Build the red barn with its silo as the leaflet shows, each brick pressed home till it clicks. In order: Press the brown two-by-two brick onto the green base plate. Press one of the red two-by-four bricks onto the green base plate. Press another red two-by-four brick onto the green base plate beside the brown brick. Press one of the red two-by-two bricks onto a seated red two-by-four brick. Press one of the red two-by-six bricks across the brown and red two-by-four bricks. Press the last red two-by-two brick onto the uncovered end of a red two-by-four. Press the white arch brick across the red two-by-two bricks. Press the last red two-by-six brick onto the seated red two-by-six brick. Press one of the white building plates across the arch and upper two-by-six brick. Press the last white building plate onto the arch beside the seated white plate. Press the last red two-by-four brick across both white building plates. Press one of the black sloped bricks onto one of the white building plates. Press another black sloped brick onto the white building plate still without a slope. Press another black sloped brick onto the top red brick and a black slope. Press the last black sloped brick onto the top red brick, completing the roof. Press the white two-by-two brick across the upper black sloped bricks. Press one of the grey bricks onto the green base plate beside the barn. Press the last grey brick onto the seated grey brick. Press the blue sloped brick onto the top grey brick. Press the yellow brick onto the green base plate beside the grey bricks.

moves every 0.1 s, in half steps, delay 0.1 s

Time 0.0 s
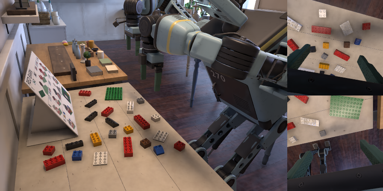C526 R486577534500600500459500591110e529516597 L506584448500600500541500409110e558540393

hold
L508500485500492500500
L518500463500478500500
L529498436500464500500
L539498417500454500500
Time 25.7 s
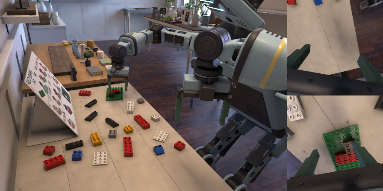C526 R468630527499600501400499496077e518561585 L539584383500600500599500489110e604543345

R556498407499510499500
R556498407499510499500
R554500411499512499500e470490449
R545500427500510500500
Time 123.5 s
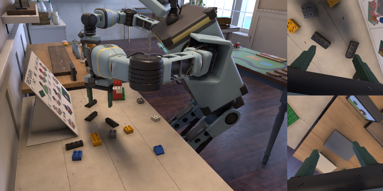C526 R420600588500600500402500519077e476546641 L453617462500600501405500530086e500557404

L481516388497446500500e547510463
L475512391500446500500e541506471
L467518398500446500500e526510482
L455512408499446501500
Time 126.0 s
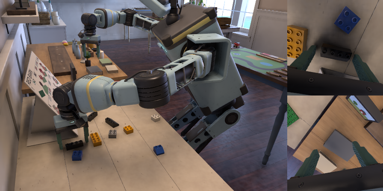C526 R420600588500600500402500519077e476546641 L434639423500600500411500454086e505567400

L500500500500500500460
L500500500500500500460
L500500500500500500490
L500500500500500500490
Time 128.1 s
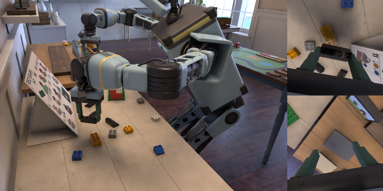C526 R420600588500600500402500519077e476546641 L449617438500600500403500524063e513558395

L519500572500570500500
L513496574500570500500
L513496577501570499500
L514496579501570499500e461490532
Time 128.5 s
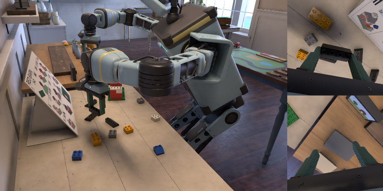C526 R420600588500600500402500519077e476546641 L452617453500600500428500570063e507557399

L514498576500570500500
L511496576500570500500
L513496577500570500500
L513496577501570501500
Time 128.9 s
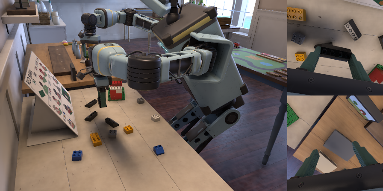C526 R420600588500600500402500519077e476546641 L455616470500600500474500596063e499556406

L513496577501570501500
L513496577501570499500
L514496576501570499500e462494553
L513496574500570500500e465490553
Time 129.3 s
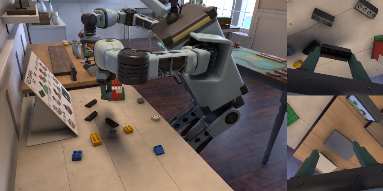C526 R420600588500600500402500519077e476546641 L458615487500600500526500597063e490556416

L511496576501570501500
L513496577501570501500
L513496577500570500500
L513496577500570500500
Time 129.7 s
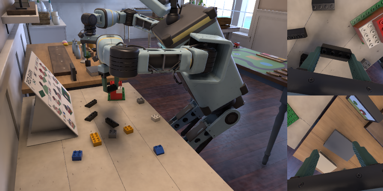C526 R420600588500600500402500519077e476546641 L461614503500600500571500571063e483555428

L513498574500570500500
L512498570501566501500
L510496559501554501500
L507496544500540500500e489496542
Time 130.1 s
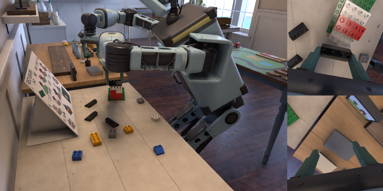C526 R420600588500600500402500519077e476546641 L463614519500600500596500528063e477556442

L504498523500522500500e494496524
L501500507e500496503
hold
hold
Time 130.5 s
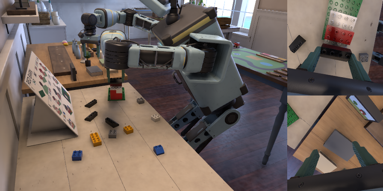C526 R420600588500600500402500519077e476546641 L464613523500600500599500514063e476556448

hold
hold
L500504503500504500500
L500512506500506500500
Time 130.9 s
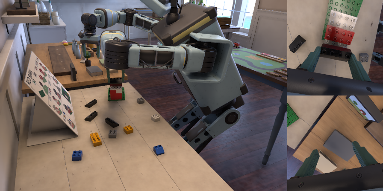C526 R420600588500600500402500519077e476546641 L464614523500600500599500514063e476555447

L498520504
L499524501
L500520503
L501514504
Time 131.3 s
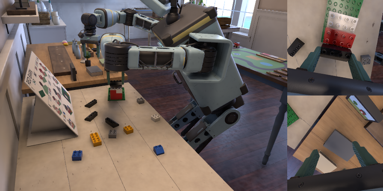C526 R420600588500600500402500519077e476546641 L464618524500600500599500512063e475558448

L500508503
L499508501
L500512500
L500518500
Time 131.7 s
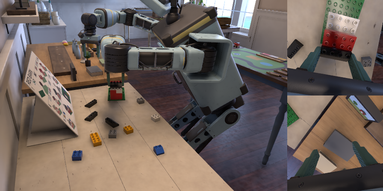C526 R420600588500600500402500519077e476546641 L464620524500600500599500512063e475559449

L500522500
L500532500
L500534500
L500534500
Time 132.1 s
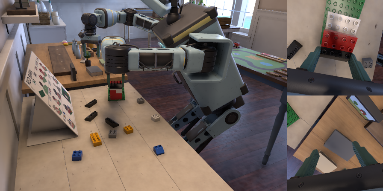C526 R420600588500600500402500519077e476546641 L464621524499600500599501512063e475560449

L500520500
L500508500
L500504500
hold
hold
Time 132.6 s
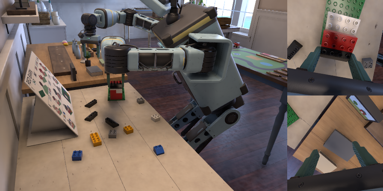C526 R420600588500600500402500519077e476546641 L463621524499600500599501512063e475560449

hold
L501504499500500500515
hold
hold
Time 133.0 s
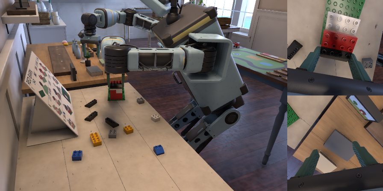C526 R420600588500600500402500519077e476546641 L464621524499600500599501512071e475560449

hold
L500496500
L497472500500498500500
L492448497500494500500
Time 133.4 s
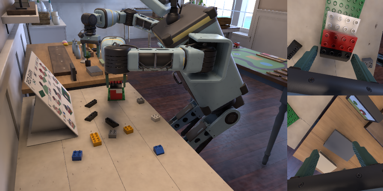C526 R420600588500600500402500519077e476546641 L464621524499600500599501512078e475560449

L474446489500478500500
L457462479499460499500
L441488470500444500500
L430512464500434500509
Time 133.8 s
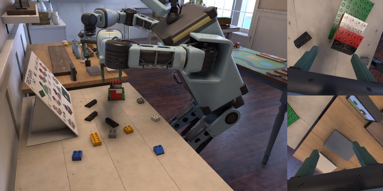C526 R420600588500600500402500519077e476546641 L457611521500600500595500532078e476555448

L424526460500430500500e502510487
L426530462500430500500e500510494
L427540463500432500500e500516497
L434550468500438500500
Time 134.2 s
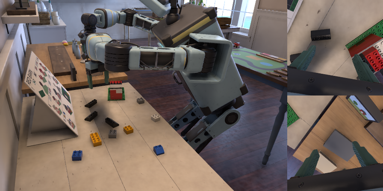C526 R420600588500600500402500519077e476546641 L441617513500600500566500575087e476557445

L456556478500458500500
L479552489500480503500
L495532497
hold
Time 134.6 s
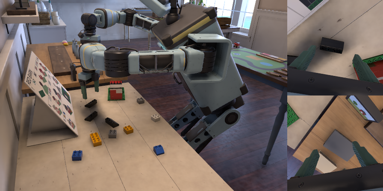C526 R420600588500600500402500519077e476546641 L433628509500600500543500590087e476563446

hold
L497518494500500500500
L495536488
L498544489
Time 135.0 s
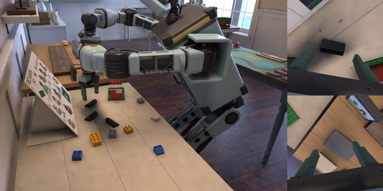C526 R420600588500600500402500519077e476546641 L433631508500600500544500590087e476564446

L497538494
L499530499
L500520500
hold
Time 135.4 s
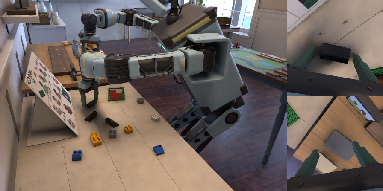C526 R420600588500600500402500519077e476546641 L432638507500600500544500590087e476569446

hold
L500500500500500500460
L500500500500500500460
L500500500500500500460
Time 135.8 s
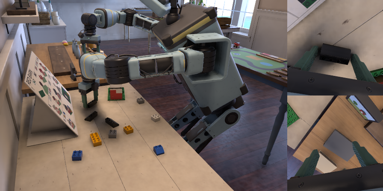C526 R420600588500600500402500519077e476546641 L432639507500600500544500590070e476569446

L501500501500500500460
L500500500500500500490
L500500500500500500490
L500500500500500500490
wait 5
L500472500
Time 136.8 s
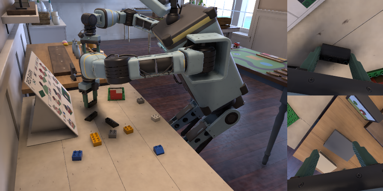C526 R420600588500600500402500519077e476546641 L432639507500600500544500590063e476569446

L501442501
L507416507500506500500
L517408519500516500500
L535416542500534500500
